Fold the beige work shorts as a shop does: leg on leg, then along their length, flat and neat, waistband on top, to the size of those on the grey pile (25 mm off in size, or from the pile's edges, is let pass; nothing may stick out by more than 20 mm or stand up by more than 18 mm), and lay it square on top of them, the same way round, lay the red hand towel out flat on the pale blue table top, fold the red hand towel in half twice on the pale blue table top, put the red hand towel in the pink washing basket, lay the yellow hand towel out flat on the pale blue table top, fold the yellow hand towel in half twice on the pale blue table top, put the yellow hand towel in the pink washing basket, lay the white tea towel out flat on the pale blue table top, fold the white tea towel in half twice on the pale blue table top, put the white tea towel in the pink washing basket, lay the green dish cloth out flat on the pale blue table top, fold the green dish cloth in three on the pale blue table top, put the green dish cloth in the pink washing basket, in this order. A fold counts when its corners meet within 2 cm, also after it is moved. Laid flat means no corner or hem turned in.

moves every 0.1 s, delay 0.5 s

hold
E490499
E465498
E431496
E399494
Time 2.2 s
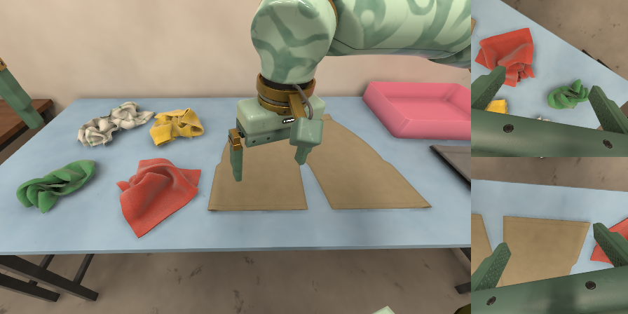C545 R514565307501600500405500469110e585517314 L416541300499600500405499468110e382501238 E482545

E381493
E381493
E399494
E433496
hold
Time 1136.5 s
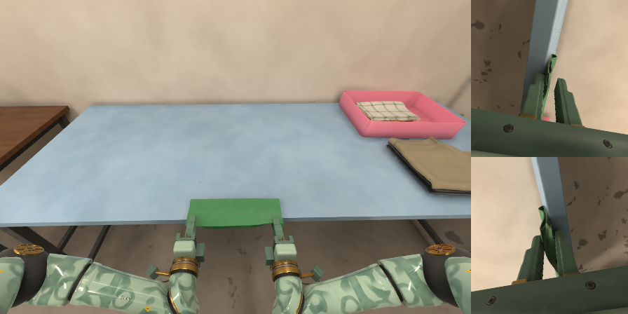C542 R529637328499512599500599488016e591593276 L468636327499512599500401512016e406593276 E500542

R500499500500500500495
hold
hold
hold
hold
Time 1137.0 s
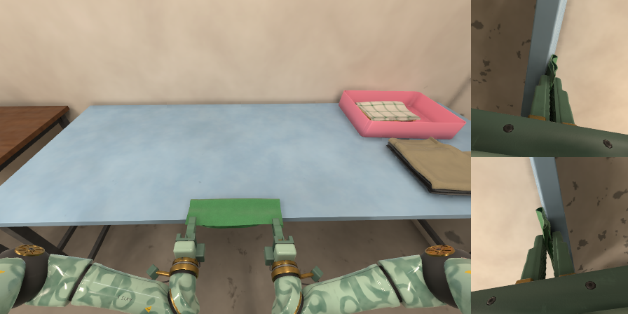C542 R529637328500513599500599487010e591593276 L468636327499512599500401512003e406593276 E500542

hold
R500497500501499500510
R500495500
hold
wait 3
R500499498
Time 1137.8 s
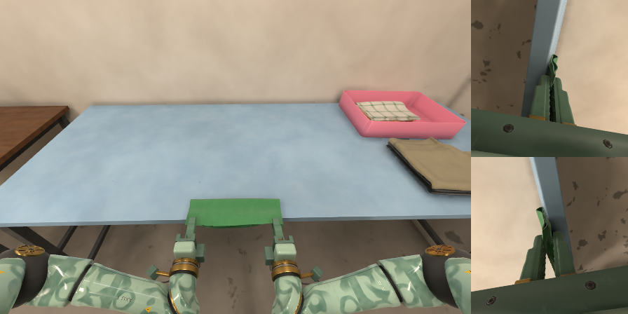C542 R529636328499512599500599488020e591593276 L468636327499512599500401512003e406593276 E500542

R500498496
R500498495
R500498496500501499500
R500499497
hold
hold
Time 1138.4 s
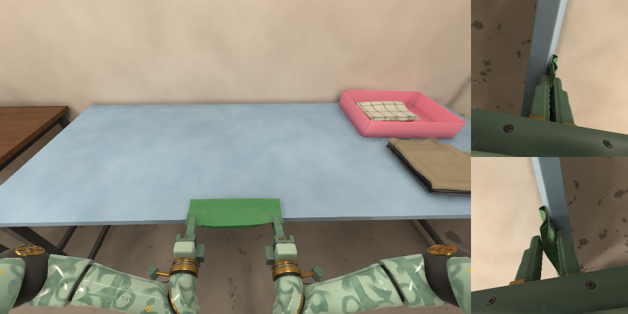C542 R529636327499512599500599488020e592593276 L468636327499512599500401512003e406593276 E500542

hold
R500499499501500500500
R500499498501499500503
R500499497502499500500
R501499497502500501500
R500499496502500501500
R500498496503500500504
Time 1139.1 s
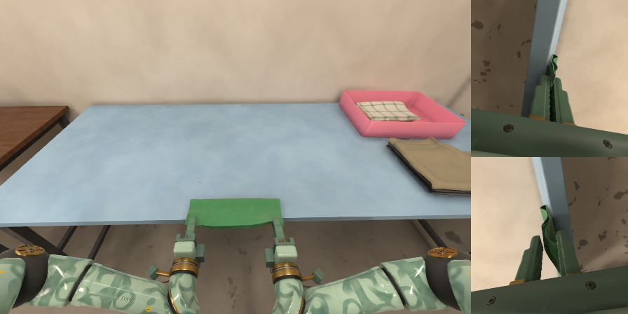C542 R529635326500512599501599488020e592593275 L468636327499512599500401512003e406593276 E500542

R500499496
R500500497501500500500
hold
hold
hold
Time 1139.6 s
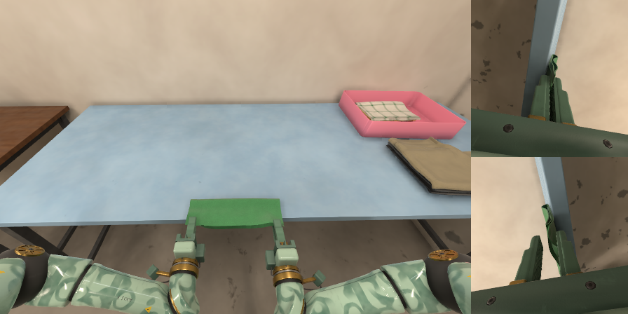C542 R529635325499509600500600491024e592594274 L468636327499512599500401512003e406593276 E500542

R500499500501500500500
R500499501502500500500
R500500503503500500500
R500500503503500500500
R500500503502500500500
R500500503502500500500
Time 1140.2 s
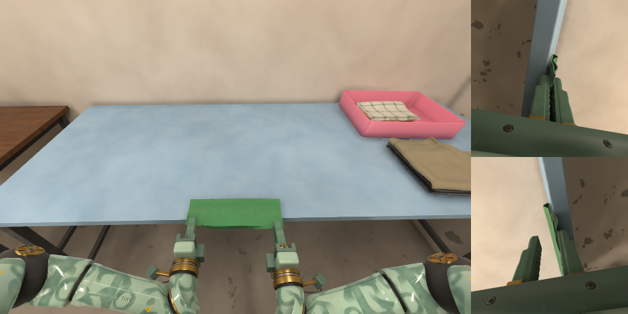C542 R529635324499507600500600493024e592595274 L468636327499512599500401512003e406593276 E500542

R500500504
R499500504
R499499504
R500500503
R501500503
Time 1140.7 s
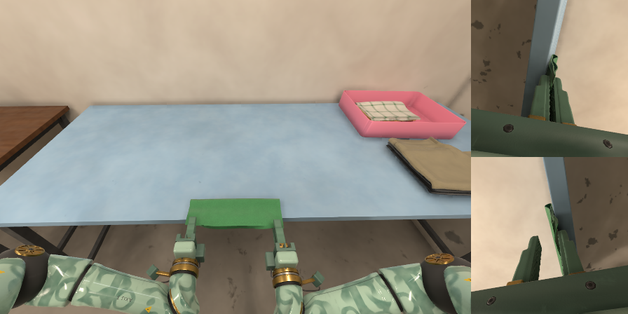C542 R529635326499502600500600498024e590596274 L468636327499512599500401512003e406593276 E500542

hold
hold
hold
hold
R499501500497500500492
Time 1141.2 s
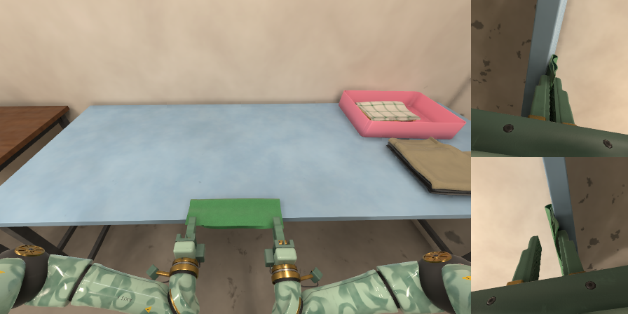C542 R529635327499502600500600498024e590595274 L468636327499512599500401512003e406593276 E500542

R499503501495500500500e500495505
R500502501496500500500
hold
R500500499
hold
hold
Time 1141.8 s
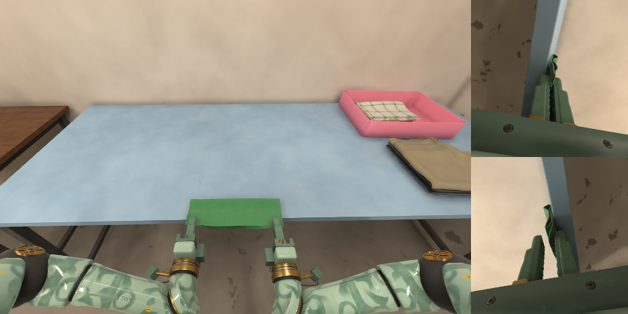C542 R529636328499505600500600495016e590594276 L468636327499512599500401512003e406593276 E500542

hold
R500500500498500500484
R500501500496500500500
R500501501
hold
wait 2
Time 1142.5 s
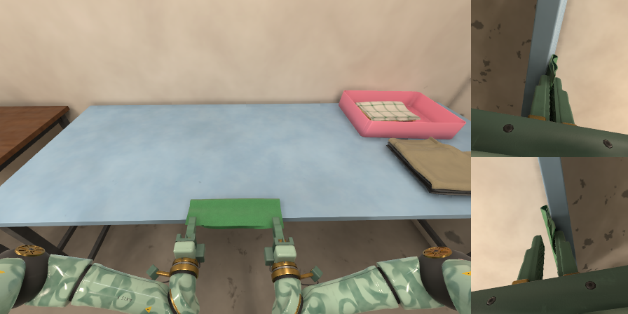C542 R529636328499508600500600492008e590594276 L468637327499512599500401512003e406593276 E500542

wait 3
R500494501496500500500 L500494501496500500500
R501487502492501500500 L500488503492500500500
R501478505488501500500 L500481505488500500500e489480511
R501473507485501500500 L499477507486500500500e488476513
R501470509484500500500 L499473508485500500500e487474512
R500470509485500499500 L500472508485499499500e489476511
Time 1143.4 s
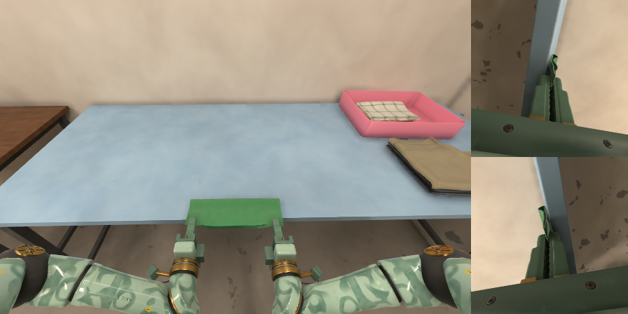C542 R529637328499511599500599489003e591592277 L468636327499512599500401512003e405592276 E500542

R500468510487500499500e508474513 L500470510487499499500
R500469512489500500500e506474512 L500469511489500500500
R500468514489500500500e504474511 L499468513490500500500
R500469514489501500500e502475511 L499468513490500499500
R500469514490501500500e501475511 L499467514489500499500
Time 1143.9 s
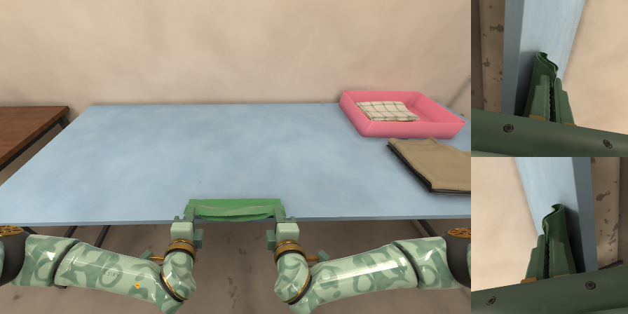C542 R529624331499535594500594465003e598581282 L468625330499535594500406535003e399580282 E500542

R500469515490500500500e500474511 L499467514489500500500
R500468514490500500500e500474510 L500467513490500500500
R500468513491501500500e498474509 L500468513491500499500
R499468513491501500500 L500467514491500499500
R500469513491500500500 L500468514492500500500
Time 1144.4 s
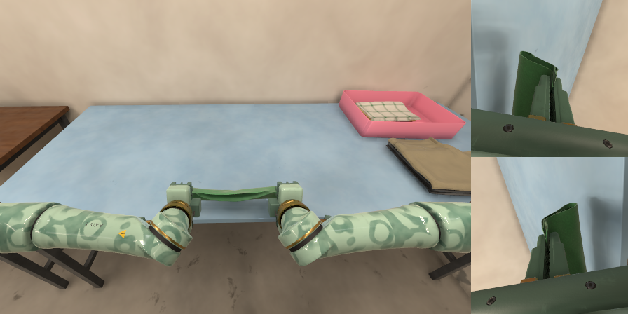C542 R528607338499553585500585447003e600567288 L468609337499553585500415553003e396567287 E500542

R500469514492500500500 L500468514492500500500
R501469514492501500500 L500468514492500499500
R500469513492501500500 L500468513492500499500
R500469513492500500500 L500469513492501500500
R500475511494500500500 L501474511494501500500
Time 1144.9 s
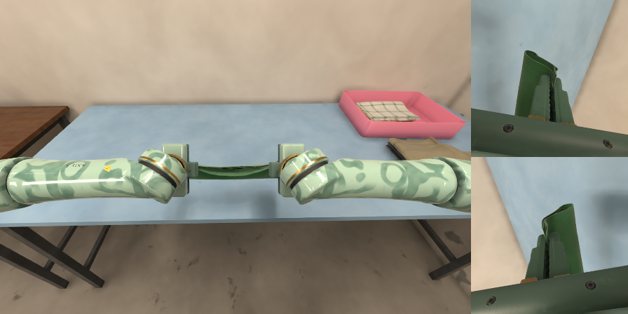C542 R528592345500566576500576434003e600556292 L467593344500566575500425566003e396555291 E500542

R500482508496500500500 L501481508496500500500
R500490504 L499490504498500500500
R500496500499500500500
hold
hold
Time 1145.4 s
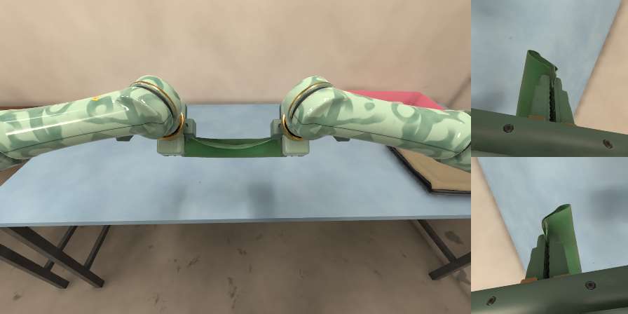C542 R528574353500577564500564423003e596542296 L467575353500577564501436577003e399542294 E500542

hold
hold
hold
hold
hold
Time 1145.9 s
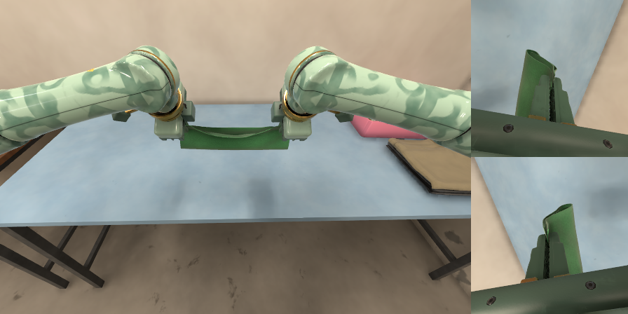C542 R528570354500579562500562421003e595541296 L467572354500579562501438579003e400540295 E500542

L500499499499500500500
hold
hold
hold
hold
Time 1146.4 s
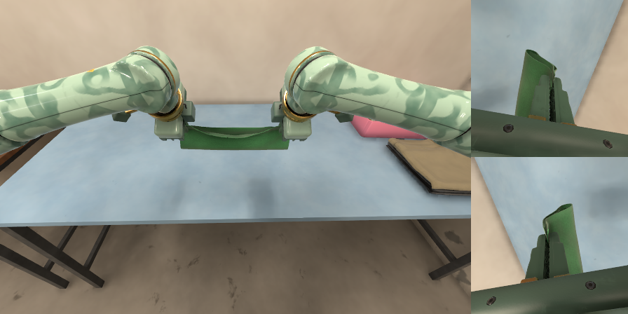C542 R528570354500579562500562421003e595541296 L467572354500579562501438579003e400540295 E500542

hold
hold
hold
R501500500500500499500 L499500500
R502500500 L498500499
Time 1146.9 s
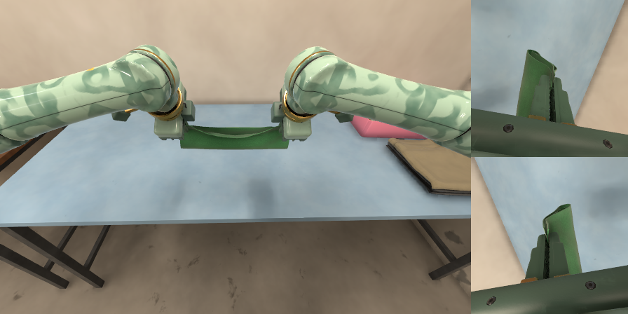C542 R528570354500579562500562421003e595541296 L467572354500579561501439579003e400540295 E500542

R502499500 L498499499
L499499499500499500500
hold
hold
hold
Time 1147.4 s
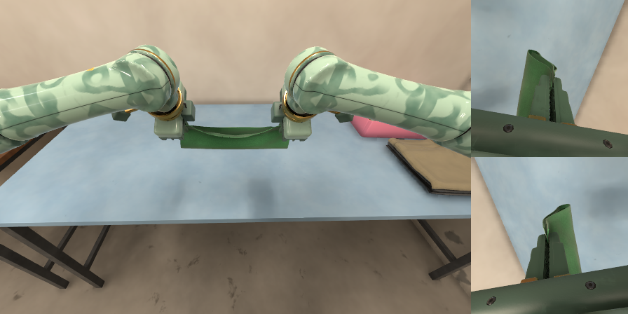C542 R528571354500579562500562421003e595541296 L467572354500579561501439579003e400540295 E500542

hold
B501497500
B503493500
B505488500
B507485500
B508481500
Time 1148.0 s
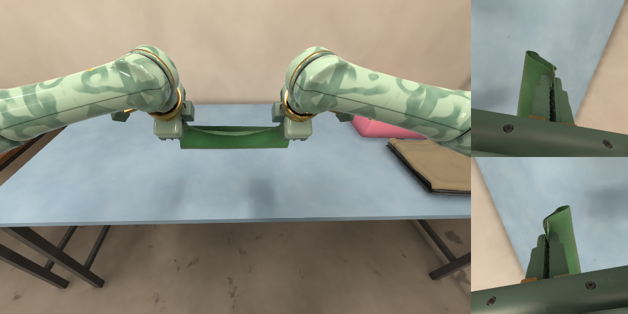C542 R529570354500579562500562421003e595541296 L467572354500579561500439579003e400540295 E500542

B510477501
B511473501
B513470500
B514467500
B516463501
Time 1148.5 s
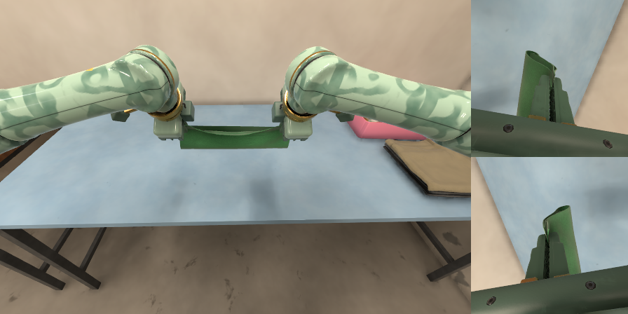C542 R529570354500579562500562421003e595541296 L467572354500579561500439579003e400540295 E500542

B517460501
B519457500
B520454500
R501500500 B521452501
B522450501
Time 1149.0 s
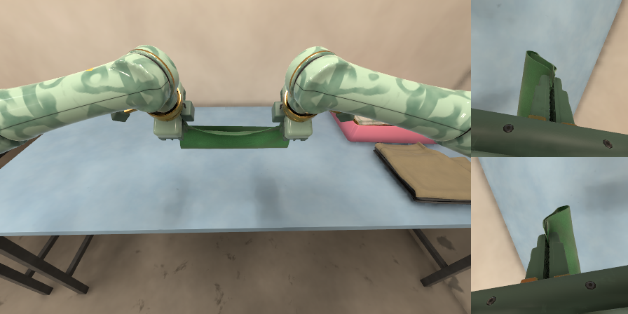C542 R529570354500579562500562421003e596541296 L467572354500579561500439579003e400540295 E500542

B523447501
B523445501
B524444500
B525442500
B525441501
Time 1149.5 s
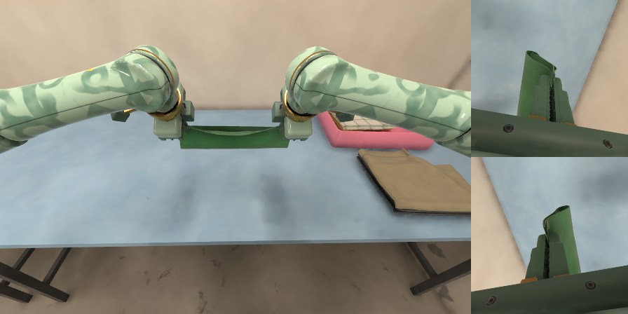C542 R529570355500579562500562421003e595541296 L467572354500579561500439579003e400540295 E500542

B526440501
B526440501
B526440501
B526439501
B526439501
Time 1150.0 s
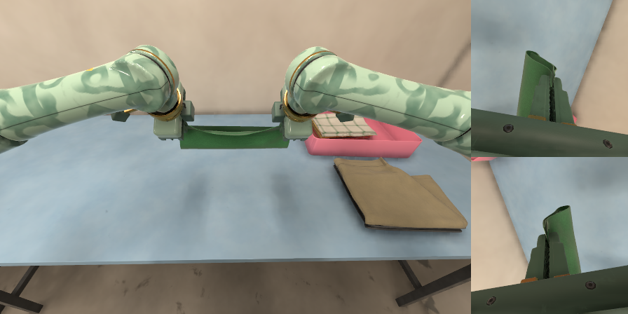C542 R529570355500579562500562421003e592541295 L467572354500579561500439579003e397540293 E500542

B526440501
B525441500
B525442500
B525443501
B524444501
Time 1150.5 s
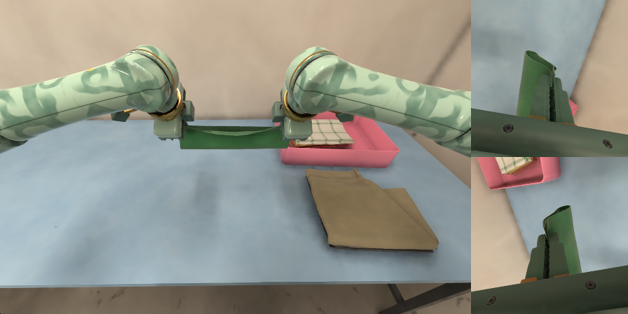C542 R529571355500579562500562421003e592541295 L467572354500579561500439579003e397540293 E500542

B523446501
B522448501
B521450501
B520453500
B519456500
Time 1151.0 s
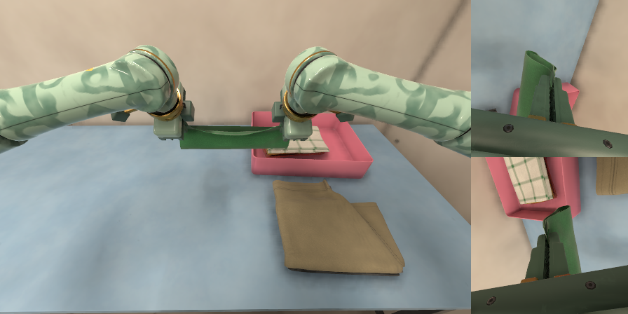C542 R529571354500579562500562421003e595541296 L467572354500579561500439579003e400540295 E500542

B518459500
B517461501
B515464501
B514468501
B512472500
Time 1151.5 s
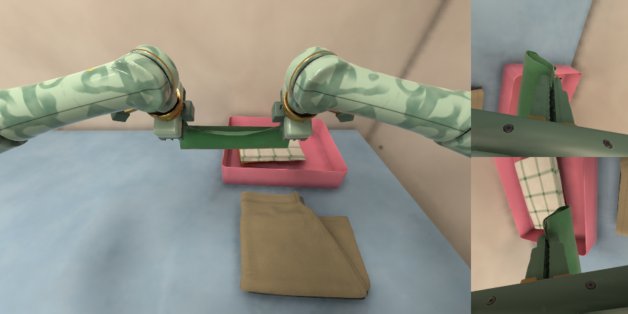C542 R529571355500579562500562421003e593541295 L467572354500579561500439579003e397540294 E500542

B511475500
B509479500
L499499499 B508483500
B506486500
B504490500
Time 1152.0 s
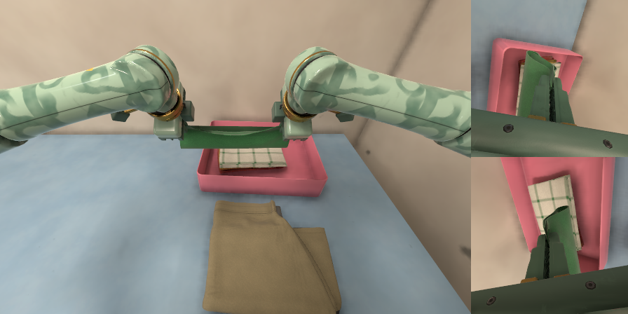C542 R529571354500579562500562421003e595541296 L467572354500579561500439579003e399540295 E500542

B502495500
hold
hold
hold
hold
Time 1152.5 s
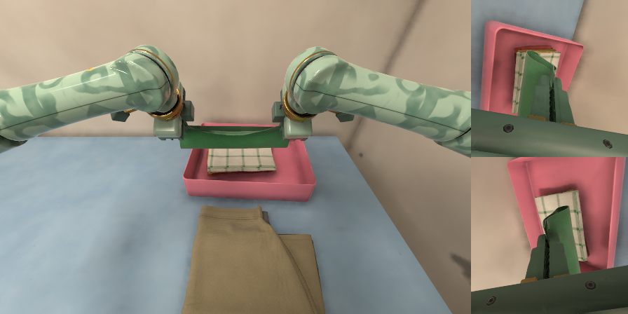C542 R529571354500579562500562421003e595541296 L467572354500579561500439579003e399540294 E500542

hold
E500514
E500541
E500572
E500592
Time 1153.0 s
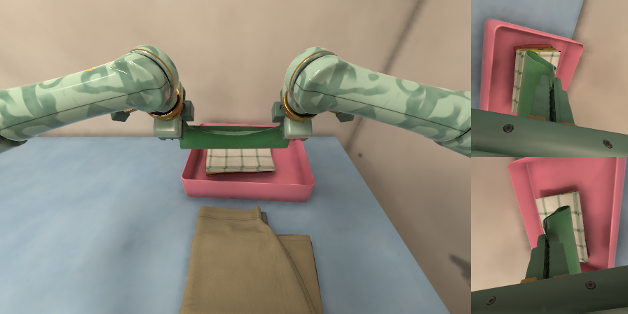C542 R529571354500579562500562421003e595541296 L467572354500579561500439579003e400540295 E500542

E500590
E500566
hold
hold
hold
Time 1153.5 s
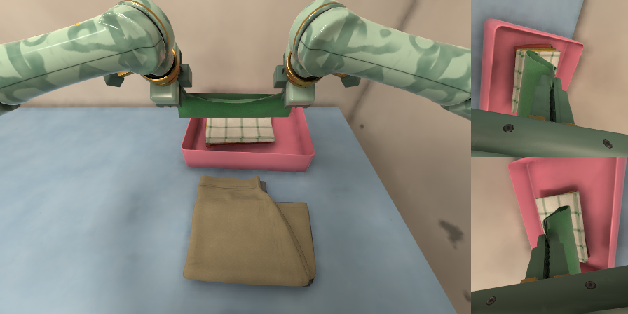C553 R529567357500579562500562421003e595537298 L467568356500579561500439579003e400536297 E500553

hold
hold
hold
E500499
E500487
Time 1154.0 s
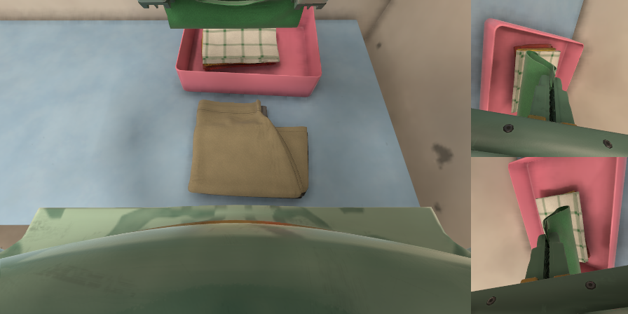C569 R529562361500579562500562421003e595532303 L467563361500579561500439579003e400531301 E500569

E500461
E500429
E500406
E500403
E500423
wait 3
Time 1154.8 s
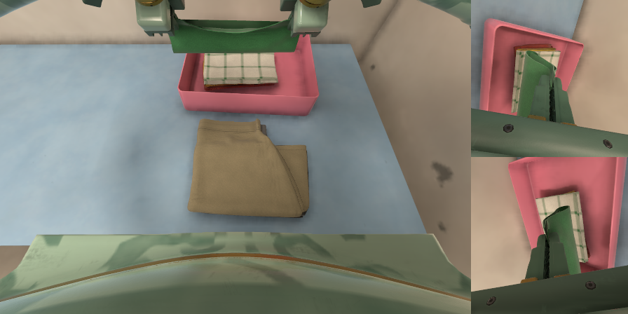C559 R529565358500579562500562421003e595535300 L467566358500579561500439579003e400534298 E500559

hold
hold
hold
hold
B501500500
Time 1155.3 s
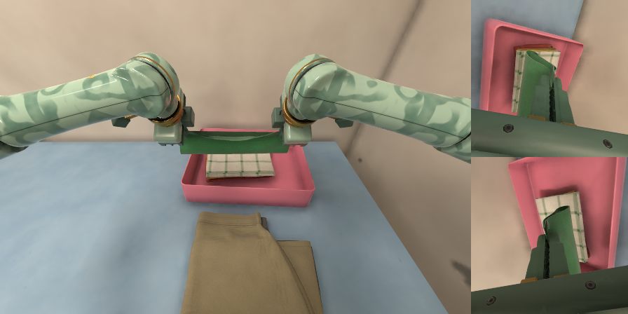C540 R529571354500579562500562421003e595541296 L467573354500579561500439579003e400541294 E500540

B505499499
B510498499
B512498499
B511499499
hold
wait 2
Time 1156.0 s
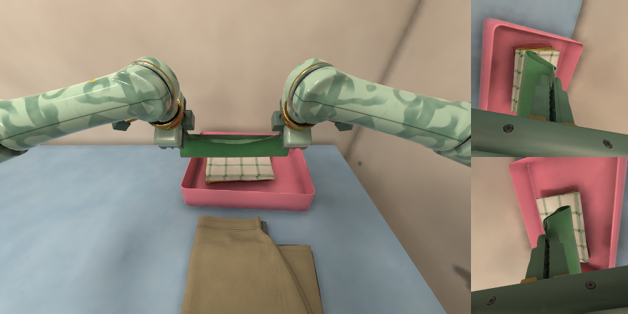C540 R529571354500579562500562421003e595541296 L467572354500579561500439579003e400541295 E500540

hold
R500500500
R500500500 L500500500
hold
hold
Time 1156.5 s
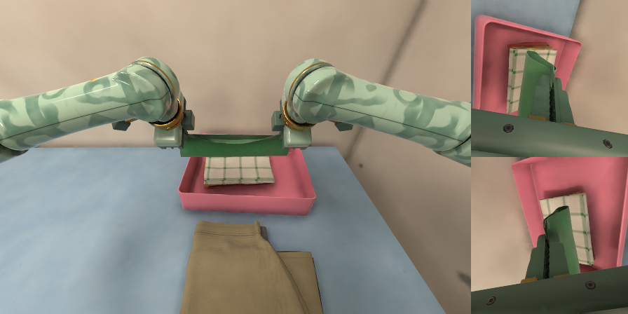C540 R529571354500579562500562421003e595541296 L467573354500579561500439579003e400541295 E500540

hold
hold
hold
hold
hold
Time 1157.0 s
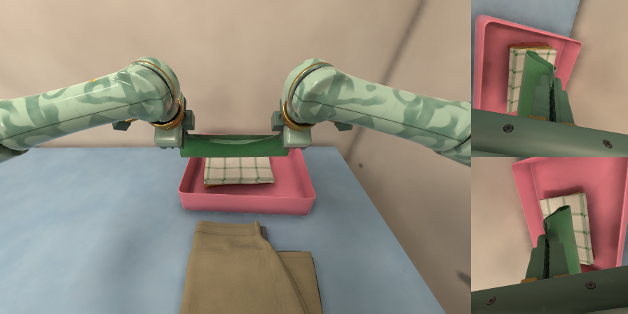C540 R529571354500579562500562421003e595541296 L467573354500579561500439579003e400541294 E500540

hold
hold
hold
hold
hold
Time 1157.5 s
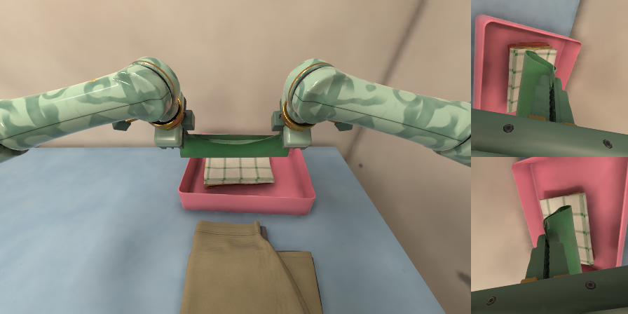C540 R529571354500579562500562421003e595541296 L467573354500579561500439579003e400541294 E500540

hold
hold
hold
hold
hold
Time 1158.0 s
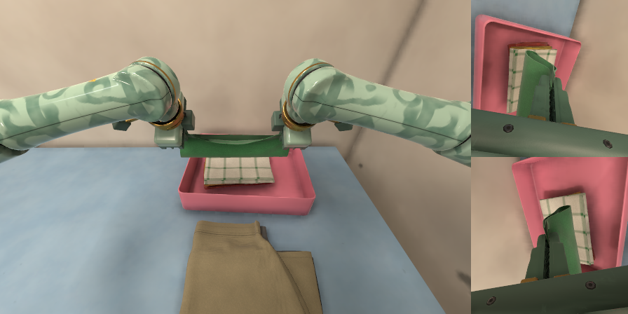C540 R529571354500579562500562421003e595541296 L467573354500579561500439579003e400541294 E500540

hold
hold
R501506501497500500500 L501506501497500500500
R503513503494500500500 L502513503495500500500
R504520506491500500500 L503521505492499500500
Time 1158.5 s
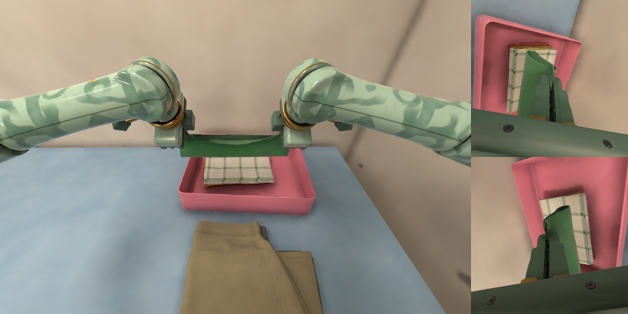C540 R529571354500579562500562421003e595541296 L467573354500579561500439579003e400541294 E500540

R505524507489499500500 L503525505489499500500
R505526507488499500500 L503526506488500499500
R504525507488499500500 L503526506488500499500
R503523507488500500500 L502525506488499500500
R502521507488500499500 L500522506488499500500
R501520507488500499500 L499521506488500500500
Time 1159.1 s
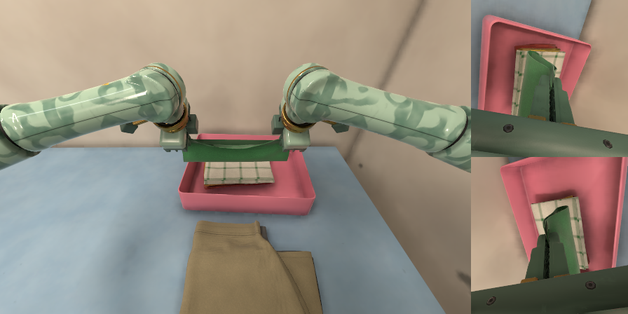C540 R530579357500586552501552414003e594544297 L468581356499586552499448586003e403543296 E500540

R500518507488500500500 L499520507488500500500
R501517507488500500500 L499518507488500500500
R502515506488500499500 L500516506488500500500
R501512505490500499500 L499512505490500500500
R500507503493500499500 L499508504493500500500
